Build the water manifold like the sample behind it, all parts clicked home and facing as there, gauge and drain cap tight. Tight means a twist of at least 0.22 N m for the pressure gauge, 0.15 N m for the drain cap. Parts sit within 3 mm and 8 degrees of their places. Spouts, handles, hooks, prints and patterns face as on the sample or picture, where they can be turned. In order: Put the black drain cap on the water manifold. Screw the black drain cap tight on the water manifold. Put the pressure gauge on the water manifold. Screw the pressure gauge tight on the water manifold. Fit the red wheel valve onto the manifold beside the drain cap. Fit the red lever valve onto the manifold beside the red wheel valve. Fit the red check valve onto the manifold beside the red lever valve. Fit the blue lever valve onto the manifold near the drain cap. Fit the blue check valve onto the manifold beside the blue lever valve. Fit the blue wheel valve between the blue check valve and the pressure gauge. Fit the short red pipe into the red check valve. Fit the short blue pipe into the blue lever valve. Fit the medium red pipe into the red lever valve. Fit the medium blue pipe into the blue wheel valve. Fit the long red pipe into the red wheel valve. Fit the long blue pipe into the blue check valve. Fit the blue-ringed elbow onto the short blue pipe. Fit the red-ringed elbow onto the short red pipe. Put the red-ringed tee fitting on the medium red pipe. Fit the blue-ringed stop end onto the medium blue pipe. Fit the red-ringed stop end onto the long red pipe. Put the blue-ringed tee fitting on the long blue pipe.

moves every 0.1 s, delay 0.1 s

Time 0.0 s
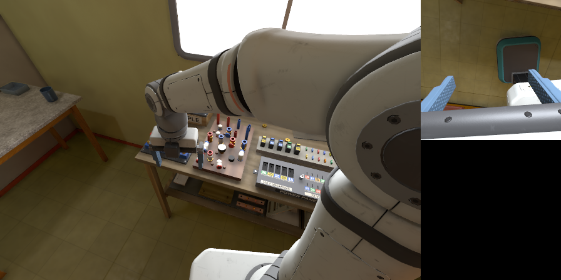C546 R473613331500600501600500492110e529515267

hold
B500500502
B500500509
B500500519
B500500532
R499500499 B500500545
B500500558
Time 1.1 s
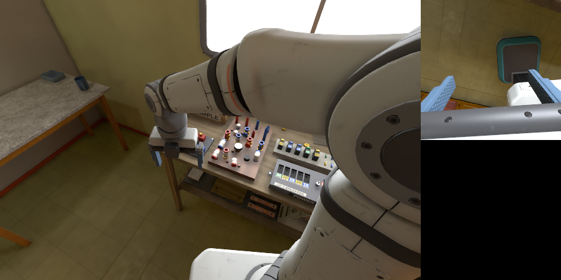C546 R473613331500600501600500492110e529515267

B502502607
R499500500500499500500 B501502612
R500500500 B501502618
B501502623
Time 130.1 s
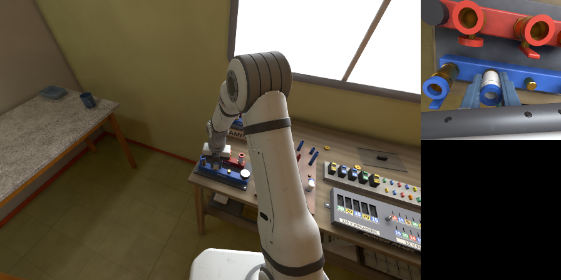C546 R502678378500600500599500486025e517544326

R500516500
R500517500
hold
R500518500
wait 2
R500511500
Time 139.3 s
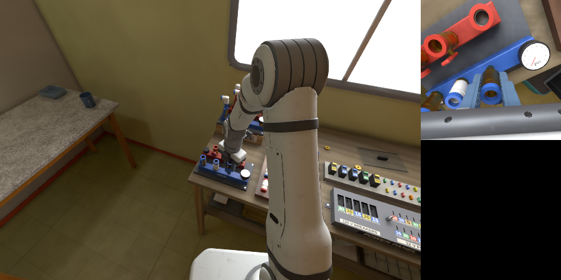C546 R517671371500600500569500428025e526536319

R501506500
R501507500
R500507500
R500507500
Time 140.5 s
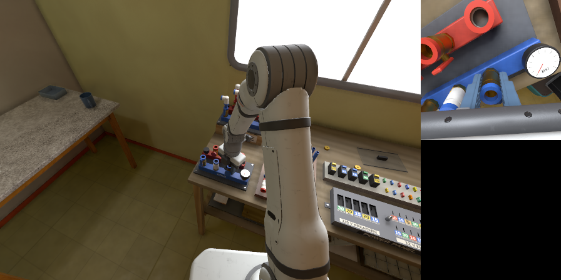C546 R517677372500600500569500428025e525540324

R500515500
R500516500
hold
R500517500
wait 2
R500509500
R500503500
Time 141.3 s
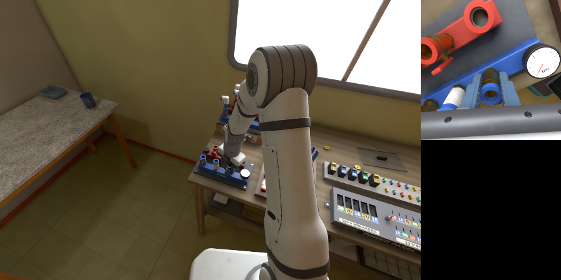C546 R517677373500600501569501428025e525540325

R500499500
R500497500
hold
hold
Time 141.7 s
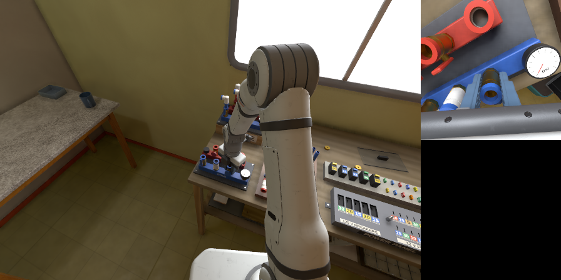C546 R517677372500600501569501428025e525539322

R500499500500500500500
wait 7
R500499500500500500510
R500500500
hold
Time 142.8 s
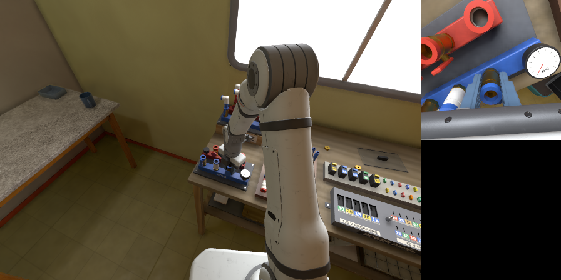C546 R517677372500600501569501428028e525539323

hold
hold
R500493499
R500481499499500500493
R501466500499498500500
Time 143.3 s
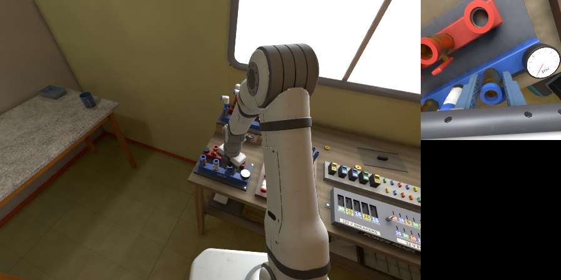C546 R517677372500600501569501428035e525539322

R503455501500495500500
R513452503500493500500
R525456506500491500500
R539469509500489500500
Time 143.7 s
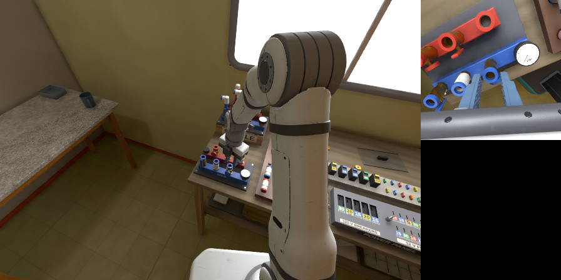C546 R519660372500600500573500432028e528531312

R548484512500489500500
R553496513499489500500
R554502514499489500500
R554505514500489499500
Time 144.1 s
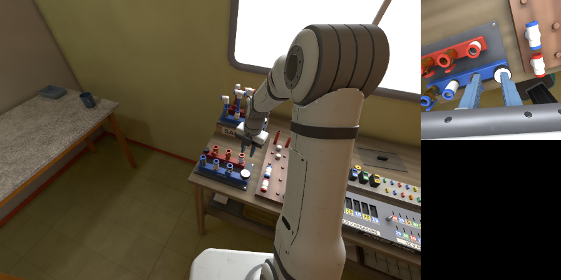C546 R536652377499600500582500443028e537529309

R554506513500489499500
R554505513500489500500
R554505513501489500500
R554505513501489500500
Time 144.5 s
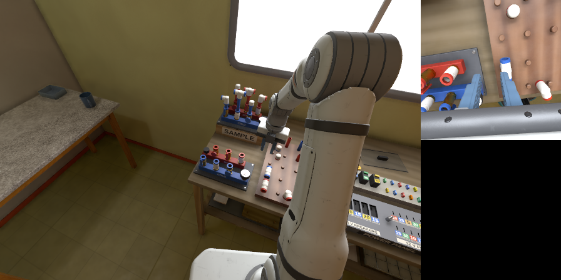C546 R558654382499600499590500457028e547533314

R554505513500489499500
R554506514500489499500
R554507514500489499500
R552511513500489500500
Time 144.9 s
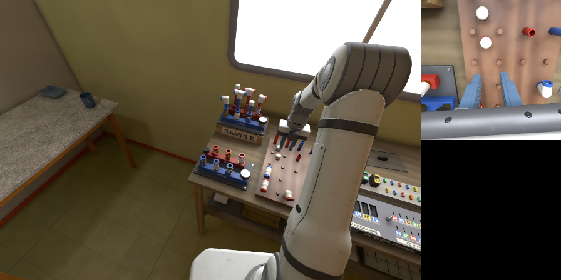C546 R580656387500600500596500471028e557538319

R549517512500489500500
R538523509501491500500
R523524505501493499500
R509518502
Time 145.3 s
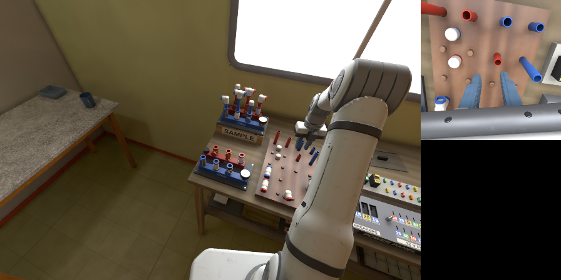C546 R599662392499600500599501486028e568548325

hold
R500501500500500500500
hold
hold
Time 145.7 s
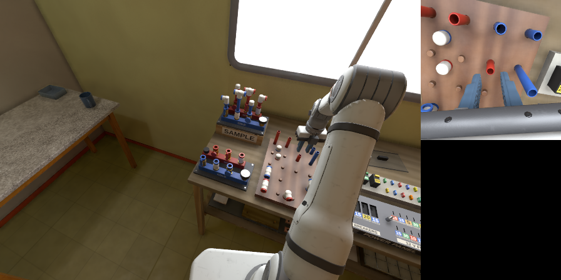C546 R602667393500600500599500489028e570551327

R500506500
R499514500
R499523500
R499527500
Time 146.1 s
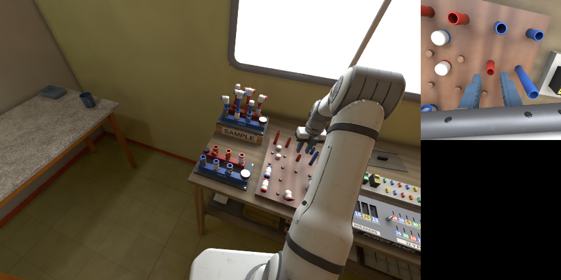C546 R602669393500600500599500489028e570552328

R500525500
R500518500
R500509500
hold
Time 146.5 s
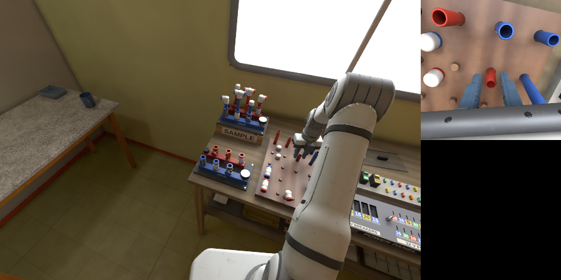C546 R602679393500600500599500489028e572557331

hold
R500500499500500500472
hold
hold
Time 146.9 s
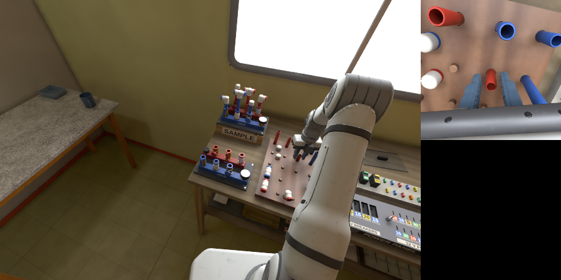C546 R602680393500600500599500489025e572557332

hold
hold
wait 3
R500492500
R499482500
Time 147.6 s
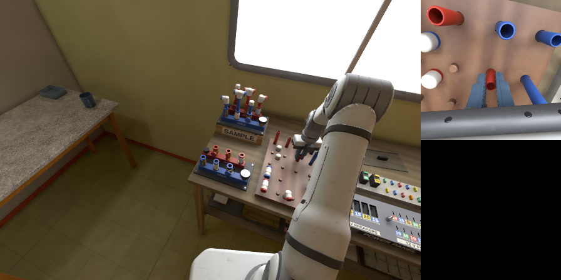C546 R602680393500600500599500489014e572557332

R494472500
R486467499
R472467497
R459471496500501500500
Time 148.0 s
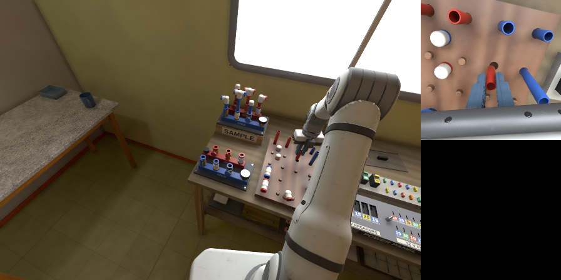C546 R599671393500600500599500489014e569552328

R449477495
R447482495
R446486495
R446488495
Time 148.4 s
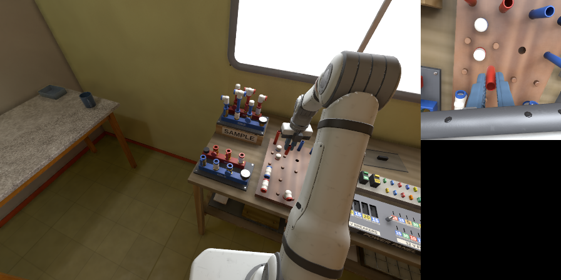C546 R581661391501600500599500488014e558542323

R445488496500501500500
R446487496
R446488495
R446489495
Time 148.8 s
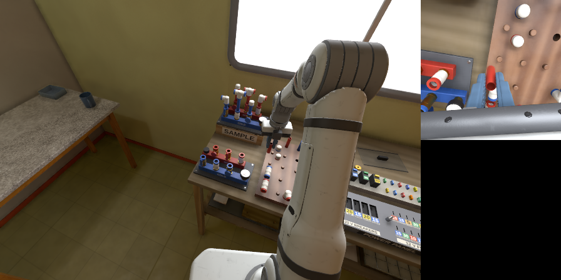C546 R559656389501600500599499487014e547536319

R446492495500501501500
R449496496
R462505497
R477512498
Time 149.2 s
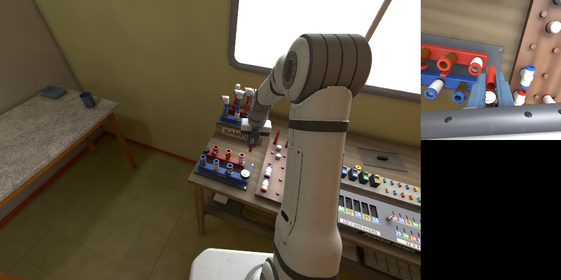C546 R537652387500600500599500486014e537533316

R491511499
R498505500
hold
hold
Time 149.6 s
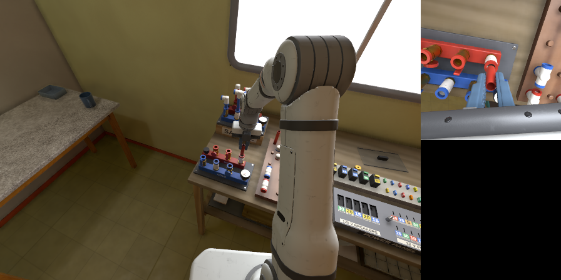C546 R531656387500600500599500486014e534534318

hold
R500501500
R500504500
R500506500
R500507500
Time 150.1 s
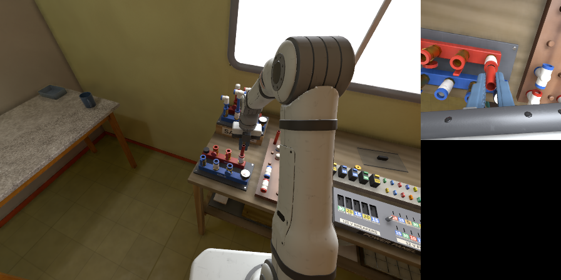C546 R531657387500600500599500486014e534535318

R500507499
R500508499
R500510500
R500508501
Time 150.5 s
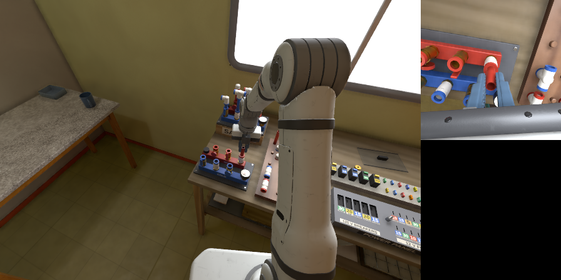C546 R531660386500600500599500486014e534536319

R500507500
R500507500
R500508500
R500511500
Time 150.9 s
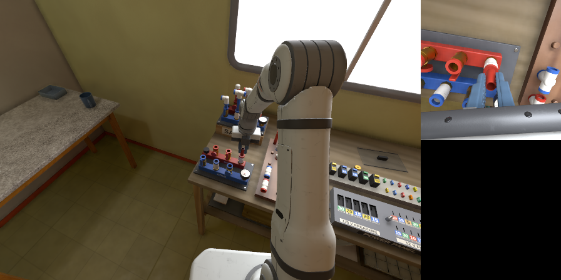C546 R531662387500600500599500486014e534537321

R500514500
R500516500
R500517500
R500518500
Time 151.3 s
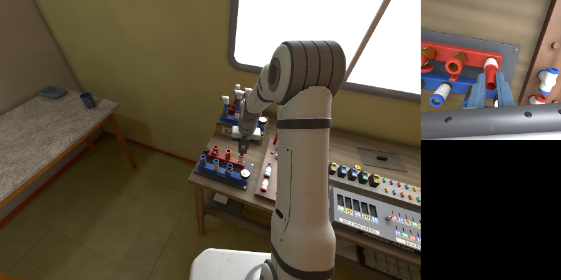C546 R531662388500600501599500486014e534537323

hold
hold
R500510500
R500504500
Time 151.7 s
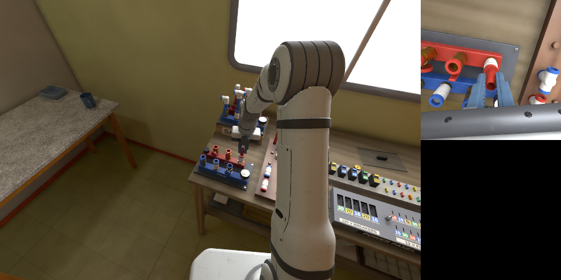C546 R531662388500600500599500486014e534538323

R500501500
R500498500500500500500
hold
hold
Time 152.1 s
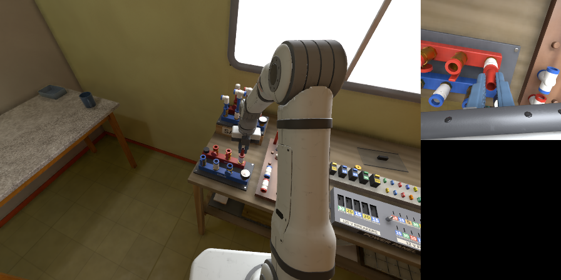C546 R531662386500600500599500486014e534537321

R500498500500500500510
hold
hold
hold
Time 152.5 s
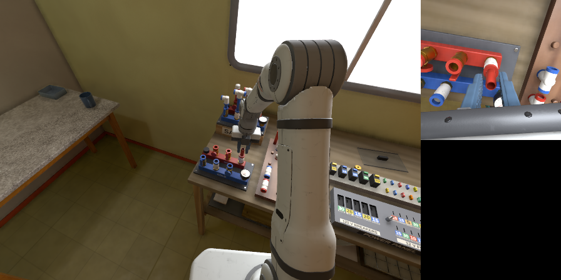C546 R531661387500600500599500486024e534537321

R500498500500500500505
R501489500
R503477500
R516467503
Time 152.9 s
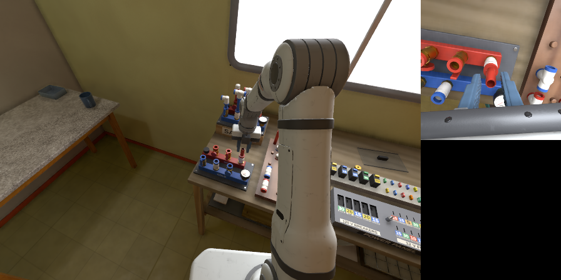C546 R532659387500600500599500486029e534536320

R531464506
R546473508
R554485510
R558497511
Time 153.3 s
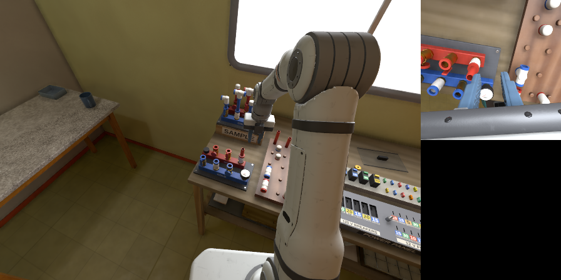C546 R545647389500600500599500486029e539532315

R559503511
R559507511
R559508511
R559510511
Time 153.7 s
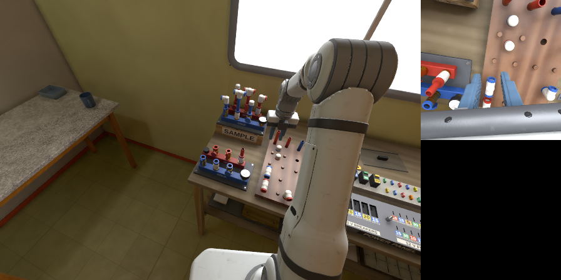C546 R569648394500600500599500486029e550536318

R558511511
R558512511
R558512511
R558514511
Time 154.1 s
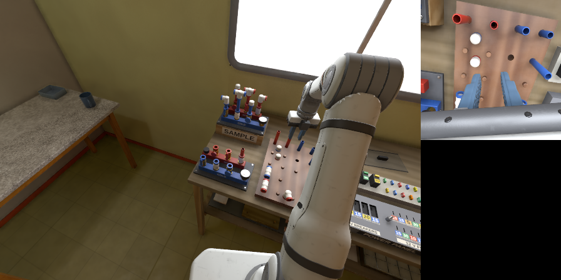C546 R592652398500600500599500486029e561544324

R557515510
R555520510
R550524509
R536527507
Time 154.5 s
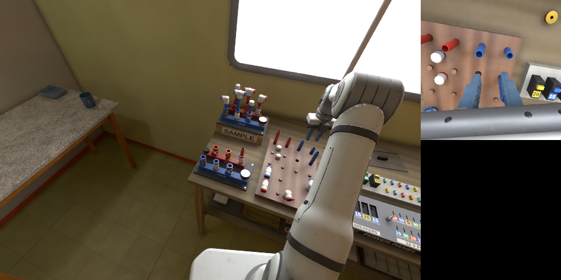C546 R615659402500600500599500486029e574556329

R521525504
R508515502
R502506500
hold
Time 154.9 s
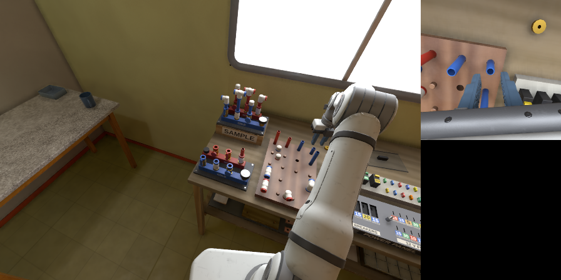C546 R623667404500600500599500486029e581566333

hold
hold
R500506500
R499513500
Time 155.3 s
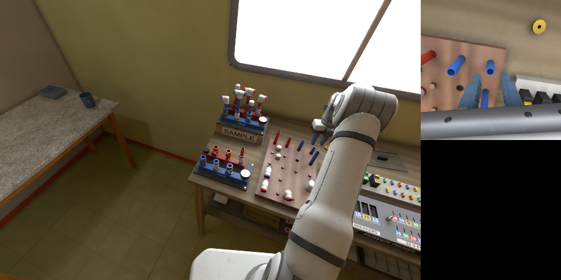C546 R623668404500600500599500486029e581566333

R499522499
R499526500
R500524499
R500517500
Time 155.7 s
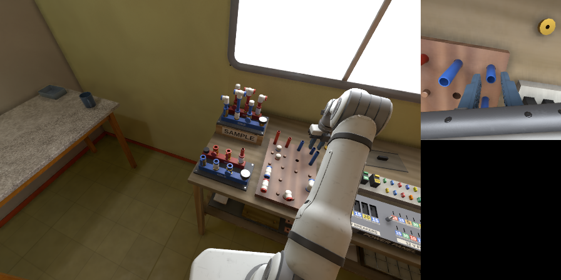C546 R622676404500600500599500486029e582569335

R500509499
hold
R500500500
R500499500500500500471
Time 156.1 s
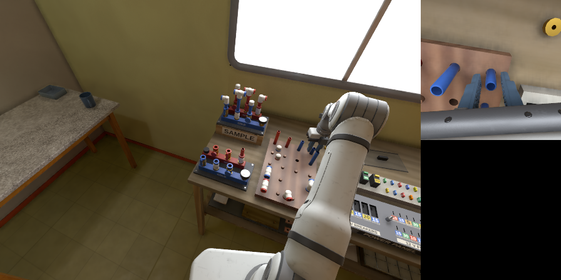C546 R622680404500600500599500486029e582572336

hold
hold
hold
hold
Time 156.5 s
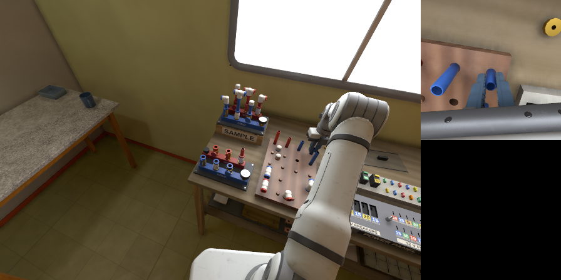C546 R622680404500600500599500486014e582572336

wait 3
R500491500
R499482500
R495469499
R489463498
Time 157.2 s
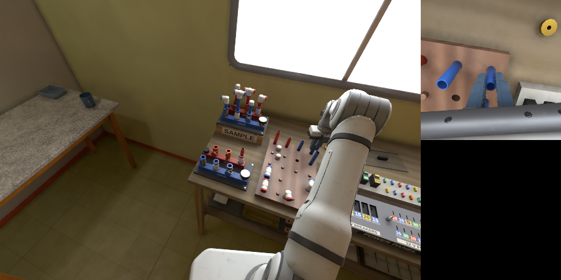C546 R622675404500600500599500486014e582570335

R476460497
R462463494
R452469493
R448475492
